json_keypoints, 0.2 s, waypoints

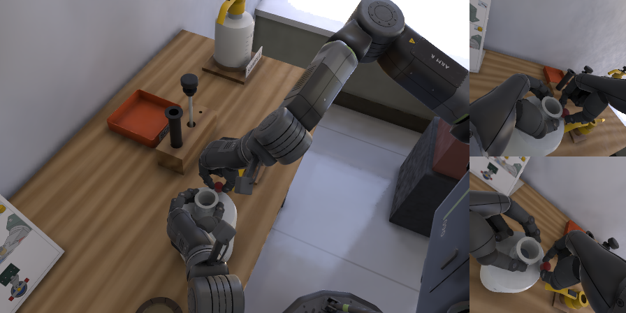R 491 34 190, 0 0 -100, 100 0 0, 4, tips 11 32 124, 18 59 125, 7 45 63, -10 43 56, -22 42 51. L 490 85 200, 6 -90 -42, -100 -7 0, 37, tips 15 -21 124, 24 -72 125, 6 -74 125, -10 -43 56, -22 -42 51. Base. Camera 299 421 821, 24 -58 -78, -89 -45 6
{"right": {"points": [491.0, 33.4, 309.8, 478.4, 33.9, 189.8, 502.9, 34.0, 189.8], "thumb": [11.2, 32.4, 123.9], "index": [17.5, 58.8, 124.7], "middle": [6.8, 44.8, 62.9], "ring": [-9.9, 42.9, 55.8], "little": [-22.1, 42.0, 50.8]}, "left": {"points": [482.6, 193.2, 250.5, 461.2, 82.7, 200.0, 518.2, 86.5, 199.9], "thumb": [15.1, -20.7, 124.2], "index": [23.8, -72.0, 125.2], "middle": [6.0, -73.6, 125.3], "ring": [-10.0, -43.1, 55.6], "little": [-21.8, -41.6, 50.7]}, "base": [0.0, 0.0, 0.000]}

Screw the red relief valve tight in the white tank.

{"right": {"points": [490.3, 34.4, 309.5, 481.5, 38.4, 189.5, 499.8, 30.3, 189.5], "thumb": [22.5, 54.2, 115.8], "index": [18.7, 42.1, 117.3], "middle": [6.7, 44.3, 63.5], "ring": [-10.0, 42.6, 56.0], "little": [-21.5, 41.2, 51.6]}, "left": {"points": [482.9, 193.3, 250.6, 468.6, 83.4, 200.0, 510.6, 86.1, 199.8], "thumb": [19.0, -55.7, 112.1], "index": [21.5, -53.9, 120.1], "middle": [5.7, -54.8, 118.5], "ring": [-10.4, -42.6, 55.7], "little": [-21.3, -41.1, 51.6]}, "base": [0.0, 0.1, 0.000]}
